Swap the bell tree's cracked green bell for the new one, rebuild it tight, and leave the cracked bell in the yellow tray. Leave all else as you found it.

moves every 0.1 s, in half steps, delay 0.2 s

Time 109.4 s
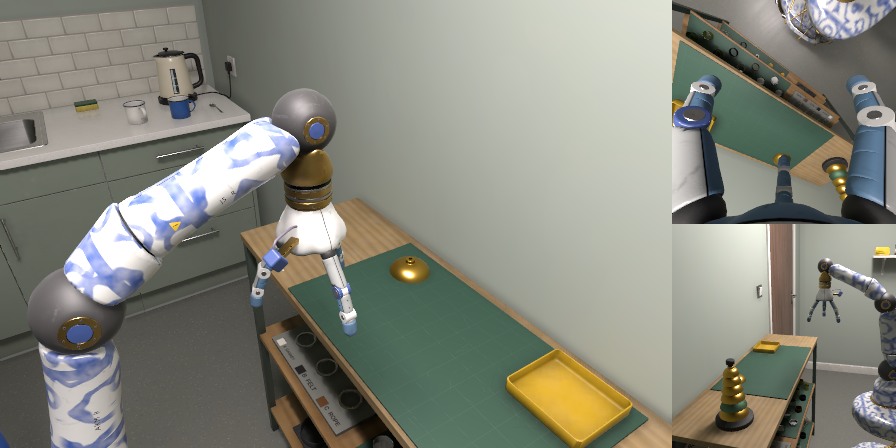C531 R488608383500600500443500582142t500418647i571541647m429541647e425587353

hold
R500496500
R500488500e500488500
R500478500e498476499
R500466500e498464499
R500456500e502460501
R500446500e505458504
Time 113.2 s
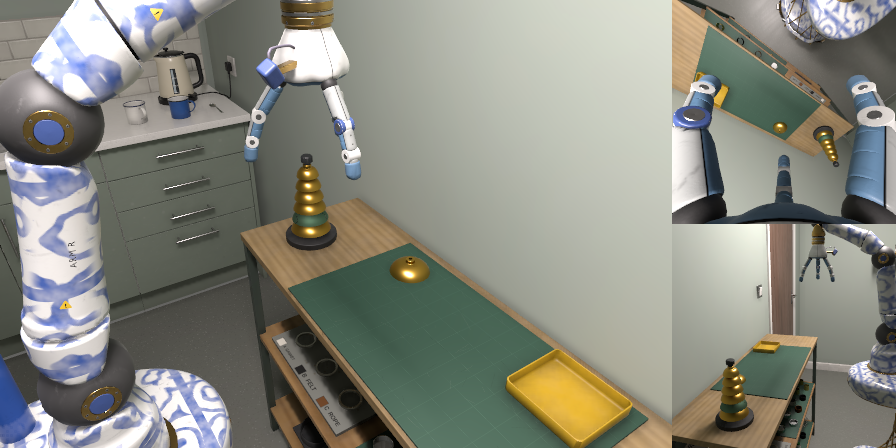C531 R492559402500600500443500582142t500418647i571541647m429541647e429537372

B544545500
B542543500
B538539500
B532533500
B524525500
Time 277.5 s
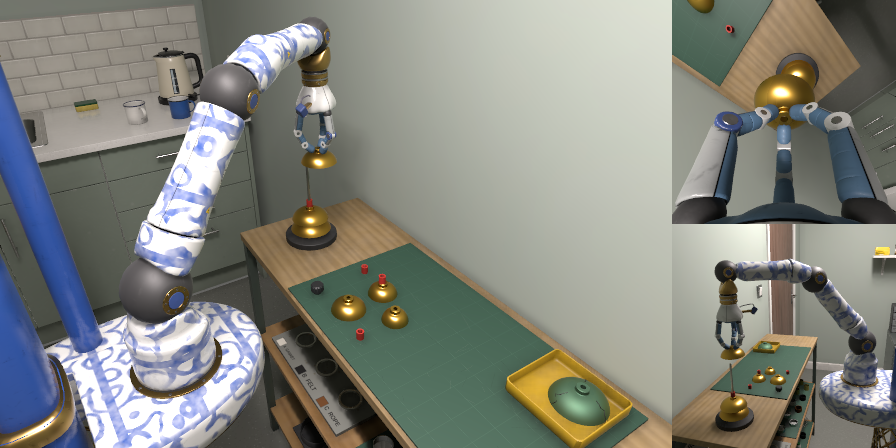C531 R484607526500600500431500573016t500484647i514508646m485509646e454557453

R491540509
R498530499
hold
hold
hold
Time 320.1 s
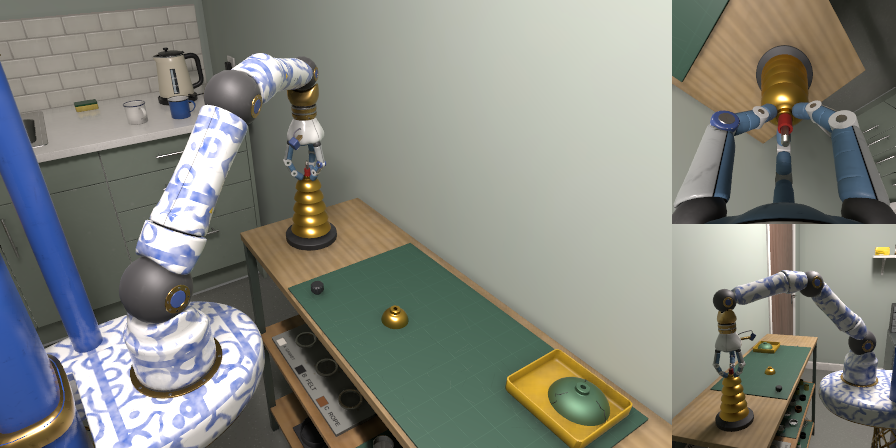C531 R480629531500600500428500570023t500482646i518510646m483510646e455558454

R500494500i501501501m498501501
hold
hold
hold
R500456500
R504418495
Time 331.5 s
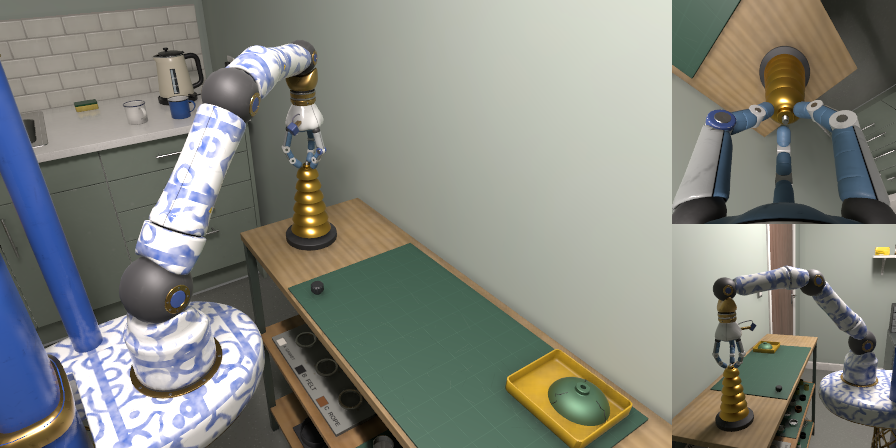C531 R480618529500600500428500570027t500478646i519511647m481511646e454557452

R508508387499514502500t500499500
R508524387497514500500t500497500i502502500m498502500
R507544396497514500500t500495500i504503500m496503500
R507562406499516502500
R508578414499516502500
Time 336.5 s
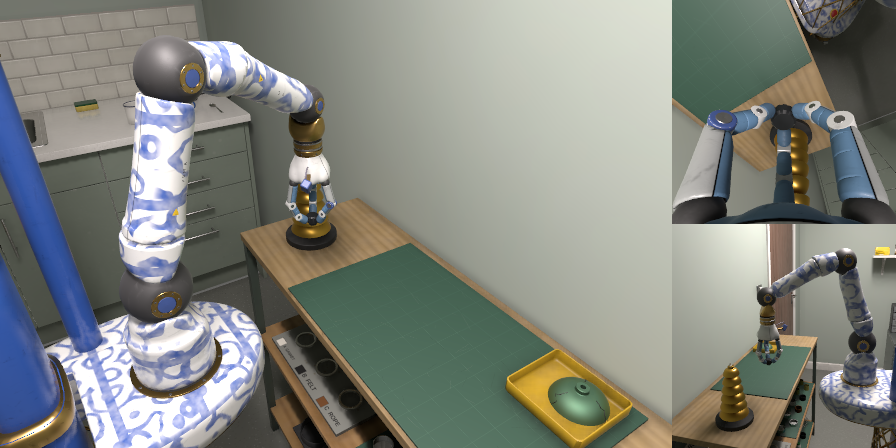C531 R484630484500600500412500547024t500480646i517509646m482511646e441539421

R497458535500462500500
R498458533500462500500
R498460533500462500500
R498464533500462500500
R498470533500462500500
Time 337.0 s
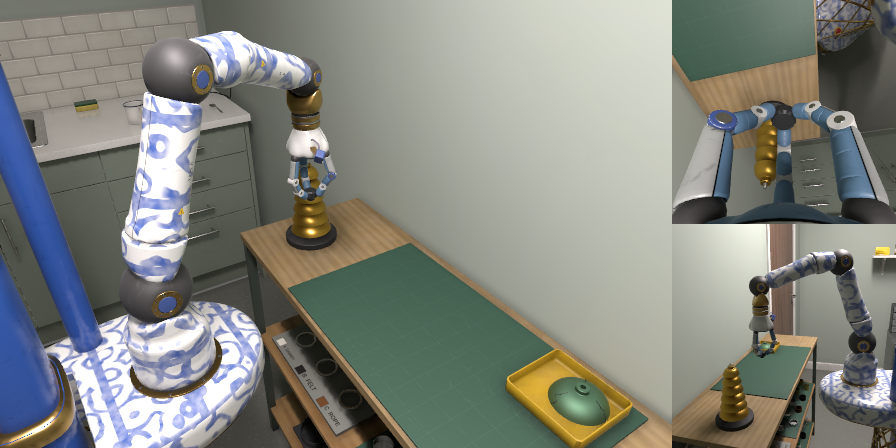C531 R483620492500600500402500518024t500480646i517509646m482511646e443540424

R498474533502462501500i484493492m515490492
R498476533502462501500
R497478542500462500500
R496478549500462500500
R496482556500462500500
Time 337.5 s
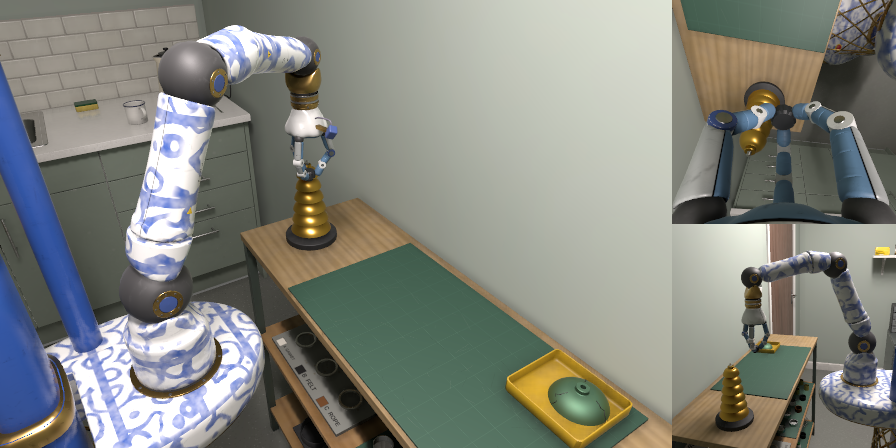C531 R482612502500600500402500480024t500480646i516510646m481510646e448543429

R497486555500462500500
R496492556500462500500
R494496555503462500500
R495500554503464500500
R495500554501462498500
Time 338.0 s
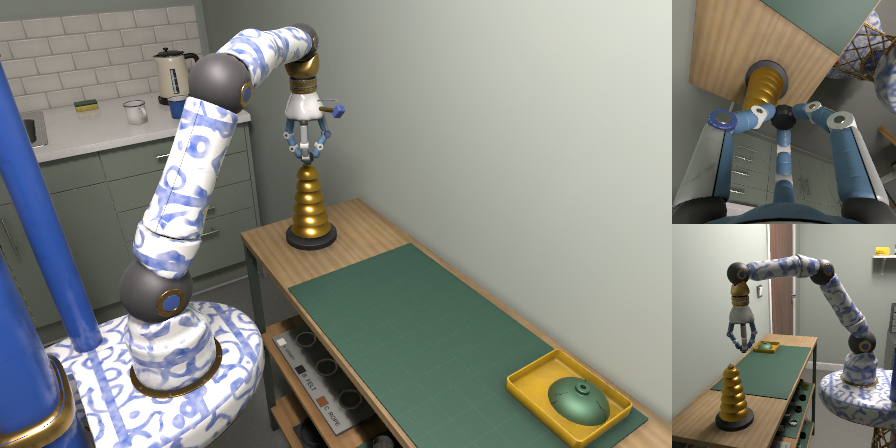C531 R481609517500600499415500448024t500480646i516510646m481510646e455550441

R497500552500462500500
R496504549500464500500i485491492m516491492
R497518535503476500500
R497532520503488500500
R500524507
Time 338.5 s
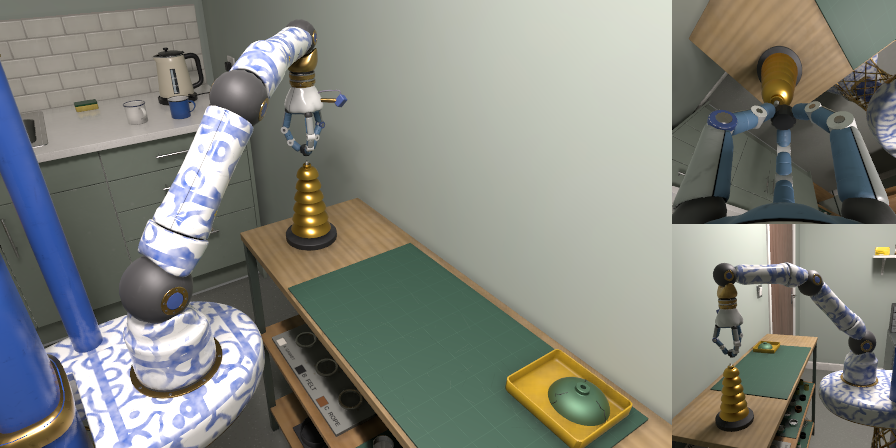C531 R480609529500600499434499425024t500480646i516510646m481510646e458558451

hold
R500500500500500500500
hold
hold
R501504498
R501508498
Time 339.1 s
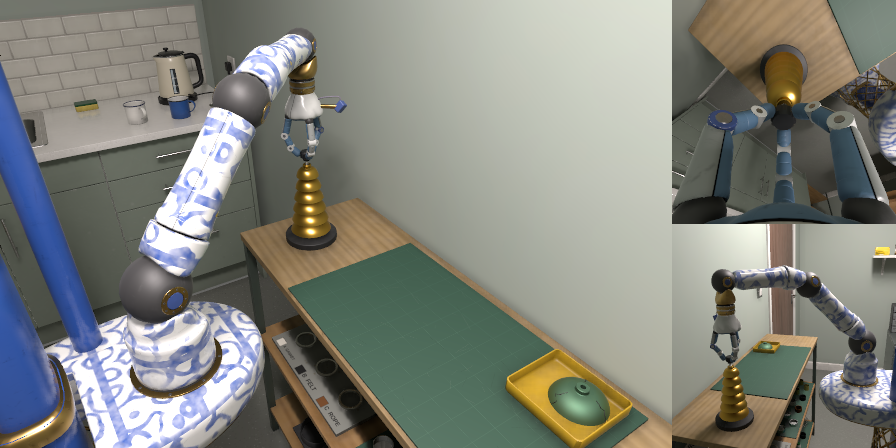C531 R480613531500600500436500423024t500480646i516510646m482510646e459560453

R500510500
R500512500
hold
hold
R500504500500546500500
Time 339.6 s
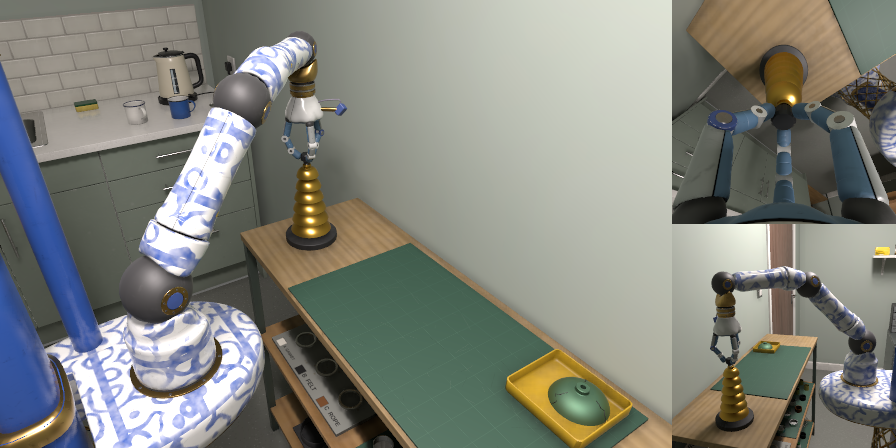C531 R480615531500600500436500423024t500480646i516510646m482510646e459559452

R498504499500592500500
R498504499500614500500
R500504500500616500500
R500504500499618502500
R500504500499620502500
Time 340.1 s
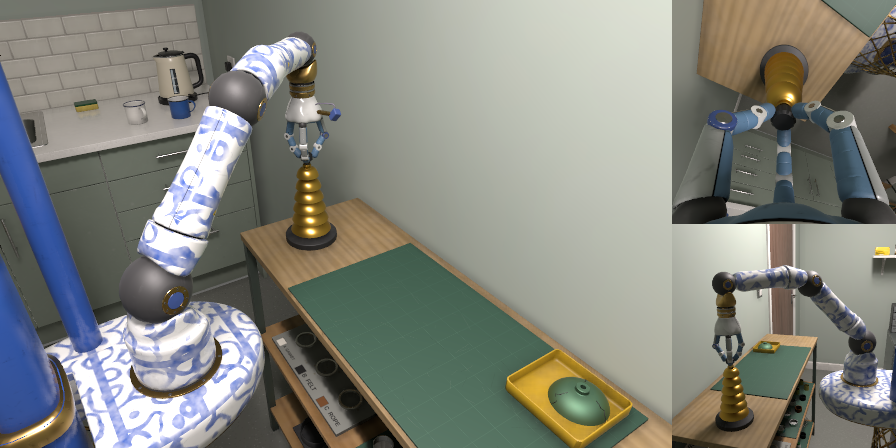C531 R480615530500600500406500465024t500480646i517509646m482511646e457558453

R499504502500618500500
R500504500500616500500
R500504500500616500500
R500504500499618502500
R502504501499618502500i484493492
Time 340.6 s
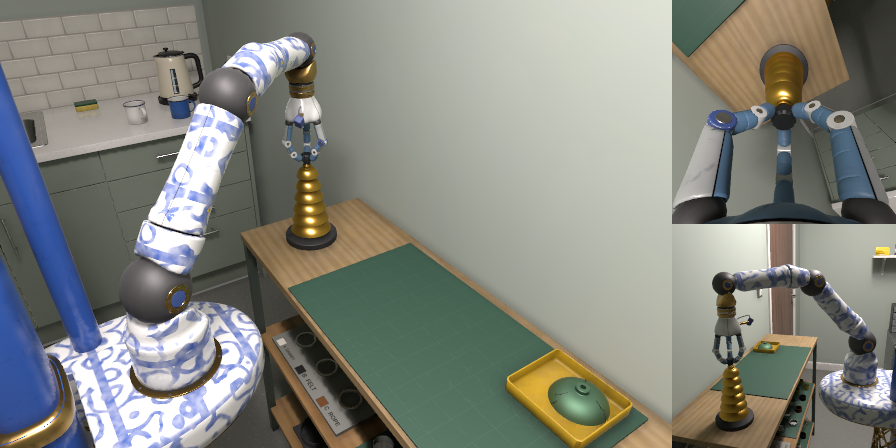C531 R480615531500600501429500571024t500480646i517509646m482511646e452557454

R502506501500618500500
R502506501498618499500
R502504501500618500500
R502504501500618500500
R503506500500618500500
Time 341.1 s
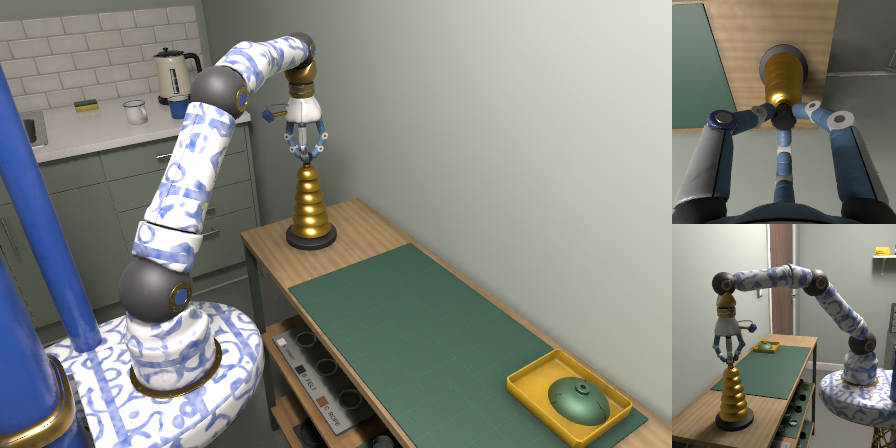C531 R479616531500600500515500599024t500480646i517510646m482511646e449557456

R503506500500618500500
R503504500500618500500
R503504500500618500500
R503506500500616500500
R504506498500618500500
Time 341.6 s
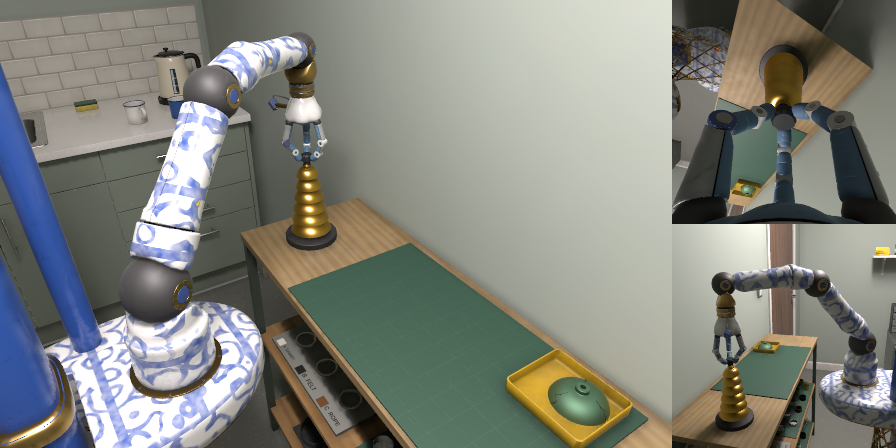C531 R480616531500600500597500526024t500480646i517509646m482511646e444557458

R502504497500618500500
R502504497500618500500
R501506498500618500500t500509496i487496494m511492494
R501506498498618499500t500503499i496498499m504497499e479506512
R502504497498610499500t500499500i501500500m500501500
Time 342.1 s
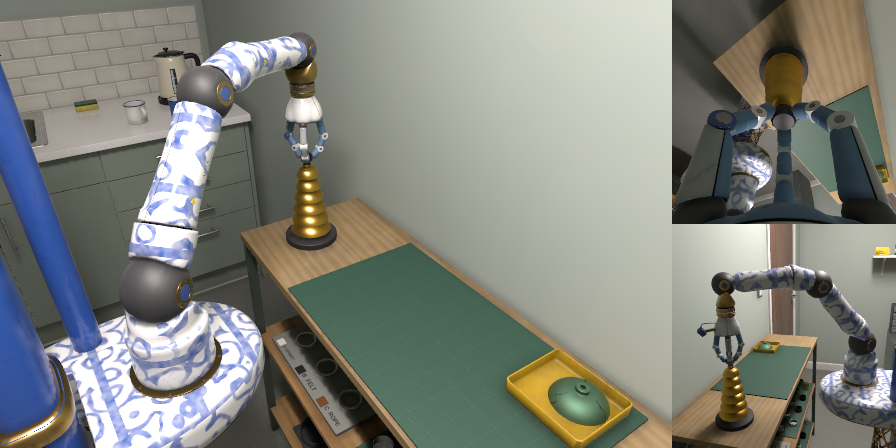C531 R480616531500600501578500437024t500480646i517509646m482511646e442558459

R501504498500572500500t500499500i501501500m499501500
R501504498500528500500t500499500i501502500m498501500
Rt500499500i502502500m498501500
Rt500497500i503502500m497502500
R500500500t500497499m498501500
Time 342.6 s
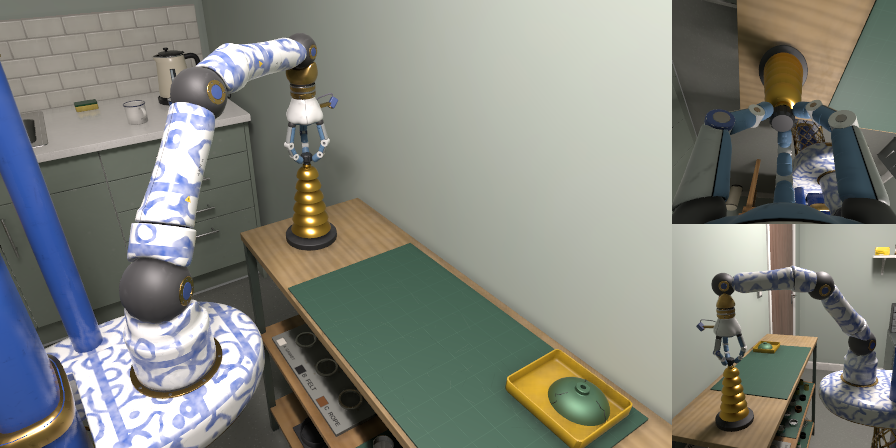C531 R480616531500600500516500401028t500477646i518510646m480512646e438558461

Ri502501500
R500500500500492500500t500499500i502502500m499500500
R500500500500454500500
R500500500500412500500i502501500
R500498500500390500500m499500500
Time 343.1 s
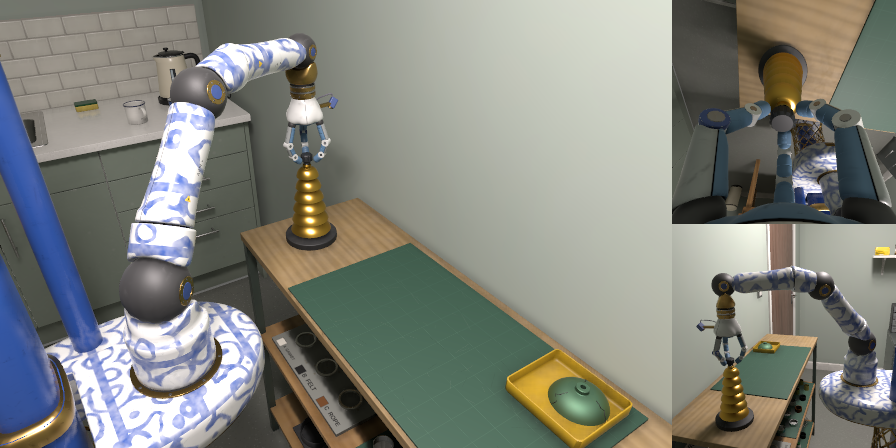C531 R480616531500600500521500402036t500474646i522513646m478513646e439558461

R500498500499384502500
R500498500499384502500
R500500500500384500500
R498500499500384500500t500499500
R498500499500384500500
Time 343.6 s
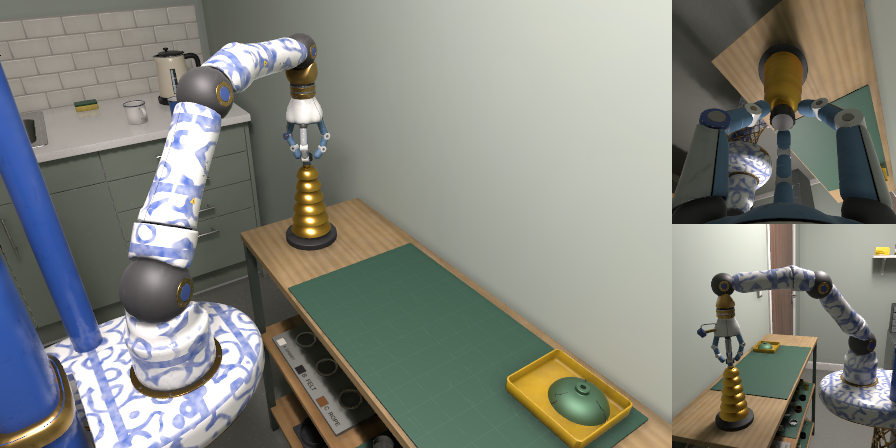C531 R480616531500600500593500465037t500474646i524513646m477513646e443558459

R500500500499384502500
R500498500499386502500
R500500500500386500500
R500500500502384501500
R500498500499384502500
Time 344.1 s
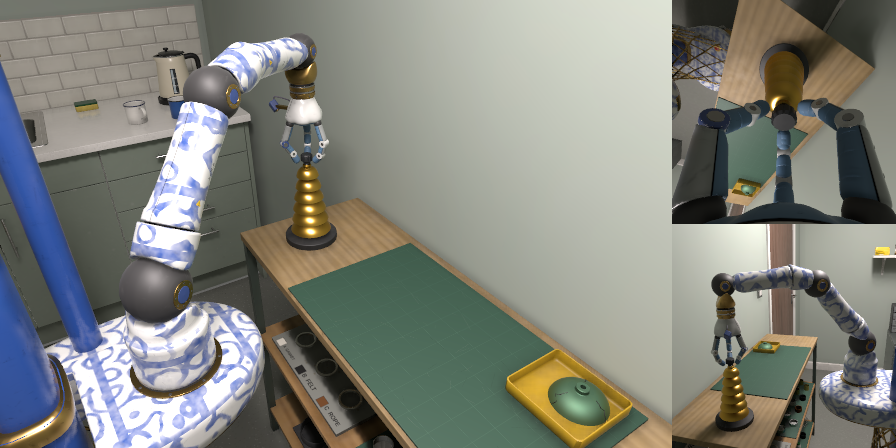C531 R480616531500600500584500554038t500473646i524513646m477513646e446557457

R500500500500384500500
R500500500500384500500
R498498499500384500500
R500500500500384500500
R500500500500384500500
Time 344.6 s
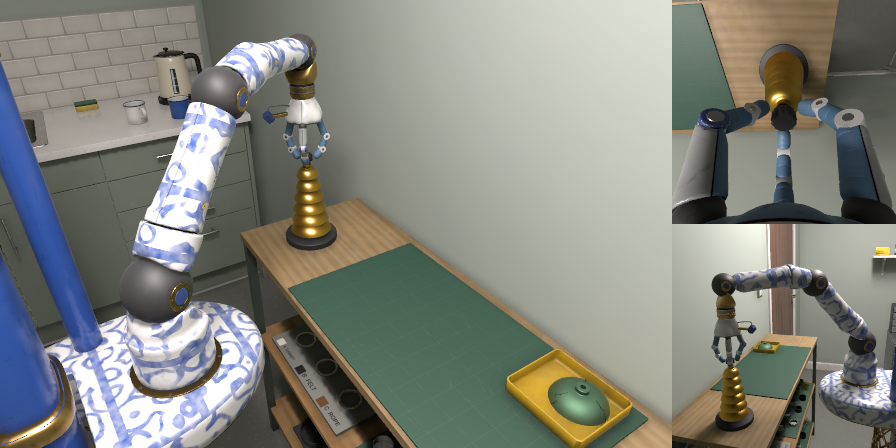C531 R480616531500600500485500599038t500473646i524513646m477513646e450557455

R500498500500384500500
R500498500500384500500
R500500500500384500500
R500500500500384500500
R500500500500384500500
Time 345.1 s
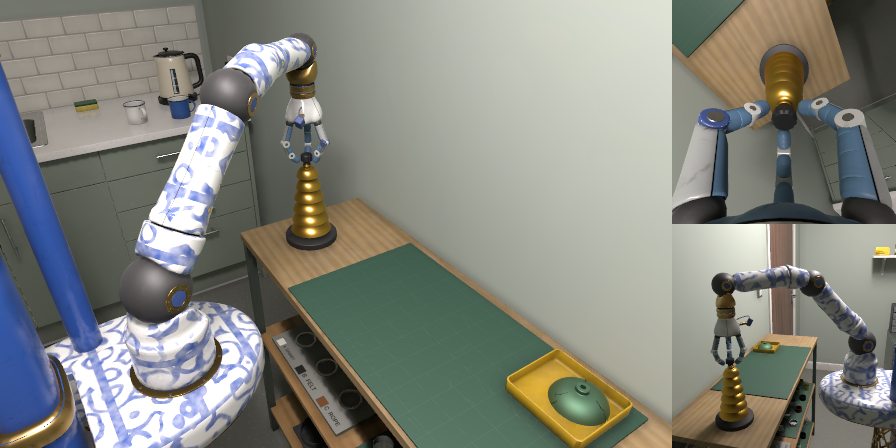C531 R480616531500600500407500537038t500473646i524513646m477513646e454558454

R500500500500384500500t500502500i498499500m502499500
R500498500500384500500t500504500i496498500m504498500
R500498500500392500500i496498500
R500500500500430500500t500504500i496498500m504498500
Rt500504500i496498500m504498500
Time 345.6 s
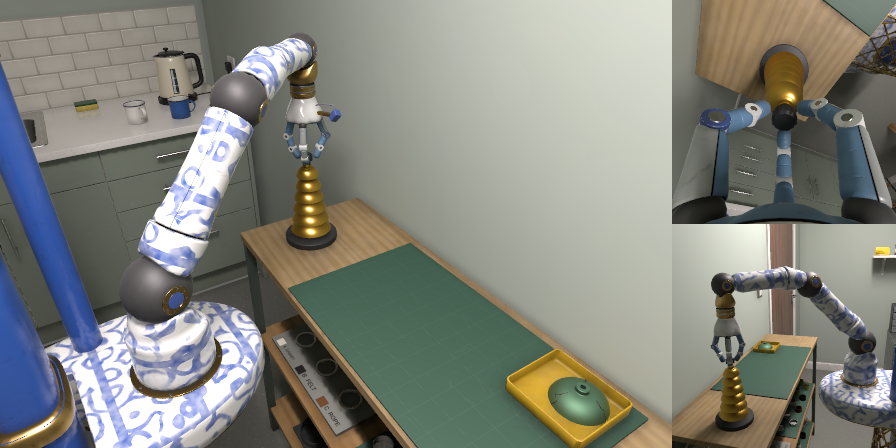C531 R480616531500600500421500438033t500475646i521512646m479512646e458560453

Rt500504500i496498500
Rt500504500i500500499m499500500
R500500500500508500500t500503498i494496497m506497497
R498500499500546500500t500508496i487493494m512493494
R498500499500588500500t500512494i482490491m517490491
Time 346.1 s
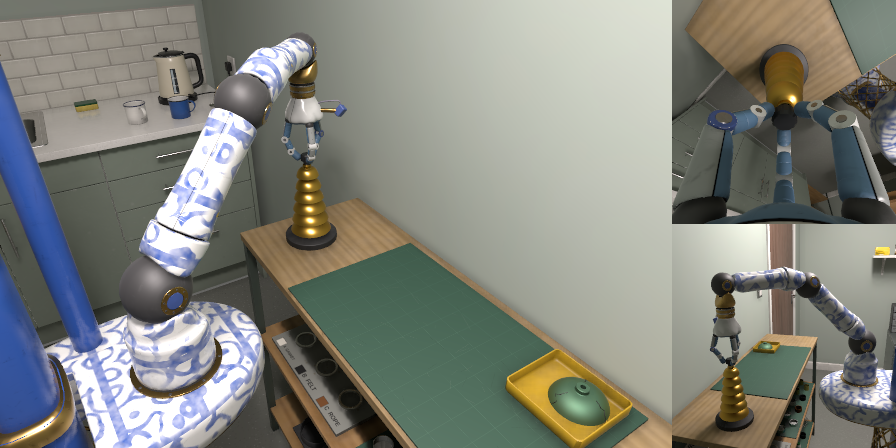C531 R480616531500600500435500424027t500479647i519511647m481511647e459560453

R500500500500610500500
R500498500500616500500i483492492m515491492
R500498500500616500500
R500500500500616500500
R500500500500616500500
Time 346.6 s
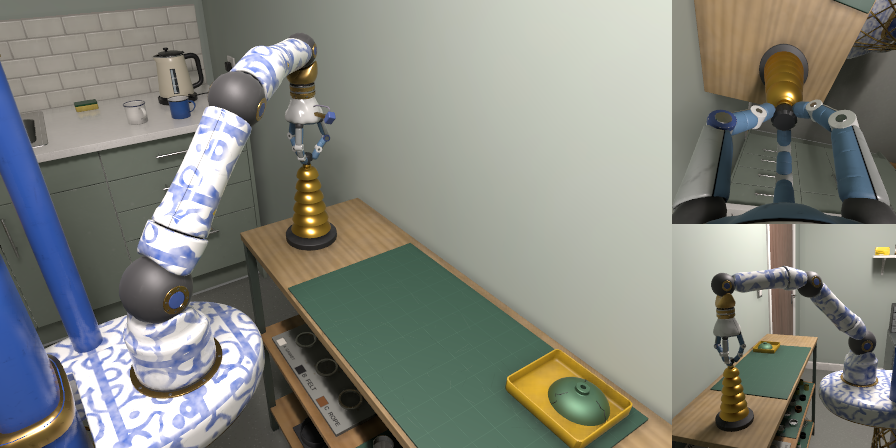C531 R480616531500600500400500496024t500480646i518509646m483510646e455558454

R500500500500616500500
R500500500500616500500
R498498499500616500500
R500498500500616500500
R500500500500616500500
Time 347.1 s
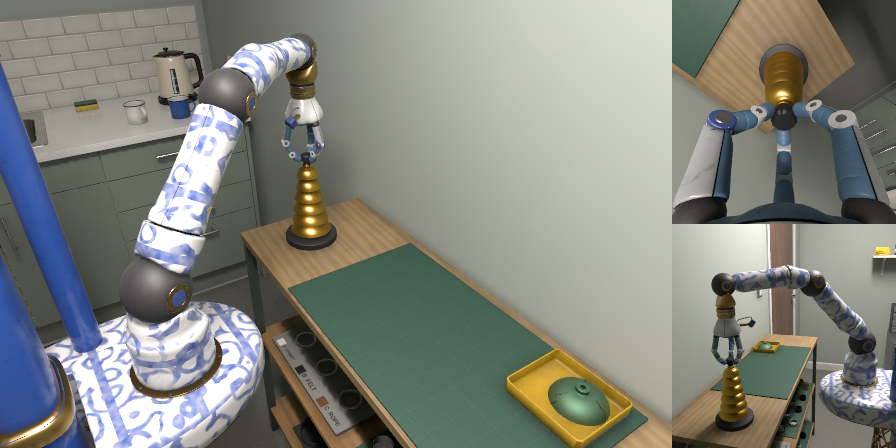C531 R480616531500600500438500578024t500480646i518509646m483510646e452558455

R500500500500616500500
R500500500500616500500
R500500500500616500500
R500500500500616500500
R500500500500616500500
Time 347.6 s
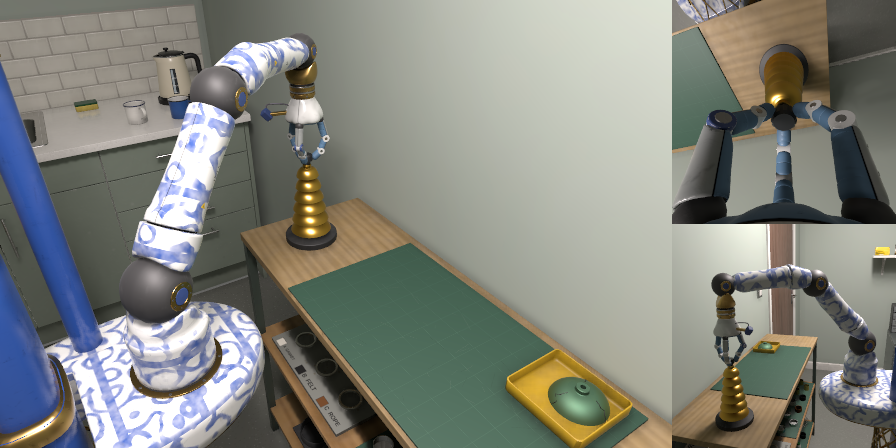C531 R480616531500600500537500593024t500480646i518510646m483510646e448557456

R500500500500616500500
R500500500500616500500
R500500500500616500500
R500500500500616500500
R500500500501616498500
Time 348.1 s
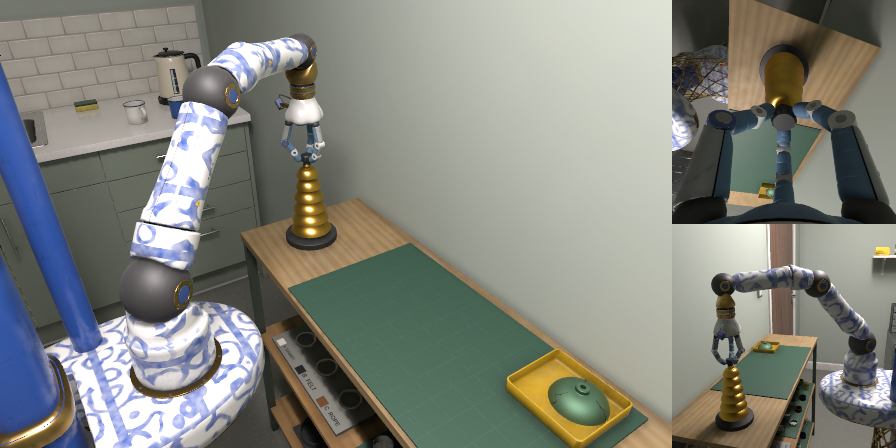C531 R480616531500600500599500515024t500480646i518510646m483510646e445557458

R500500500501616498500e476502512
R500500500500616500500t500509496i487495494m511493494
R500500500500616500500t500503499i496498499m504498499
R500500500500610500500t500499500i501500500m499500500
R500500500498570499500t500499500m499501500
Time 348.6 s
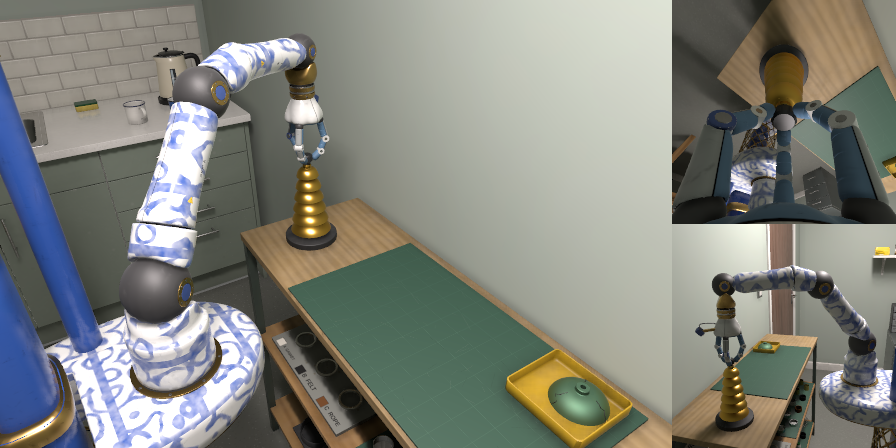C531 R480616531500600500554500416025t500480646i518510646m482510646e439558460

Rt500498500i501501500m499501500
R500500500500504500500t500498500i501501500m498501500
Rt500497500i503502500m497501500
hold
Ri502502500m498501500
